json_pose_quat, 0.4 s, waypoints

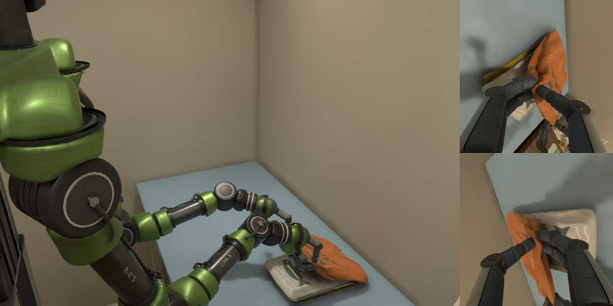R 670 23 929, 54 0 -84, -83 11 -54, 2, tips 0 -9 141, 12 9 145, -12 11 145. L 665 179 928, 55 -28 -79, 70 -37 62, 0, tips 0 7 141, 12 -8 144, -12 -8 144. Base. Camera 132 -795 1693, 31 86 -39, 94 -35 -3
{"right": {"position": [0.670, 0.023, 0.929], "rotation": [0.210, -0.641, 0.714, -0.190], "gripper": 0.002, "thumb": [0.000, -0.009, 0.141], "index": [0.012, 0.009, 0.145], "middle": [-0.012, 0.011, 0.145]}, "left": {"position": [0.665, 0.179, 0.928], "rotation": [0.278, 0.809, 0.488, 0.170], "gripper": 0.000, "thumb": [0.000, 0.007, 0.141], "index": [0.012, -0.008, 0.144], "middle": [-0.012, -0.008, 0.144]}, "base": [0.000, 0.000, 0.000]}

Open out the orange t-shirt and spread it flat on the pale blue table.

{"right": {"position": [0.670, 0.023, 1.016], "gripper": 0.000, "thumb": [0.000, 0.009, 0.132], "index": [0.012, -0.008, 0.137], "middle": [-0.012, -0.006, 0.137]}, "left": {"position": [0.665, 0.180, 1.016], "gripper": 0.001, "thumb": [0.000, -0.011, 0.131], "index": [0.012, 0.008, 0.137], "middle": [-0.012, 0.007, 0.137]}}
